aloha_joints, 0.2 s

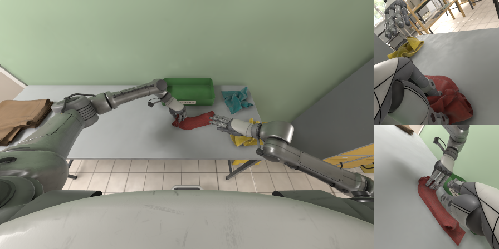R joints 0 63 -38 141 36 -40 12, 422 -199 887, 14 20 -97, 60 76 24, 39, tips 30 105 101, 29 155 105, 4 166 110, -19 157 106. L joints 54 37 -64 88 105 -64 -69, 565 48 822, -5 -11 -99, 43 89 -12, 7, tips 16 -33 135, 25 -56 136, 6 -57 136, -12 -52 132. Torso joints 770. Base. Head 0 57. Camera 124 -1 1455, 54 0 -84, 0 -100 0
[0.951, 0.642, -1.124, 1.536, 1.840, -1.114, -1.212, 0.07, 0.016, -0.033, 0.135, 0.025, -0.056, 0.136, 0.006, -0.057, 0.136, -0.012, -0.052, 0.132, 0.008, 1.108, -0.656, 2.455, 0.632, -0.690, 0.215, 0.38, 0.030, 0.105, 0.101, 0.029, 0.155, 0.105, 0.004, 0.166, 0.110, -0.019, 0.157, 0.106, 0.770, 0.000, 0.000, 0.000, 0.001, 0.999]

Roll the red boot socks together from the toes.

[0.956, 0.643, -1.134, 1.541, 1.833, -1.108, -1.202, 0.00, 0.017, -0.053, 0.129, 0.023, -0.045, 0.132, 0.006, -0.051, 0.133, -0.011, -0.052, 0.132, 0.009, 1.109, -0.657, 2.455, 0.634, -0.690, 0.214, 0.37, 0.030, 0.104, 0.102, 0.029, 0.155, 0.105, 0.004, 0.166, 0.110, -0.019, 0.157, 0.106, 0.770, 0.000, 0.000, 0.000, 0.002, 0.998]
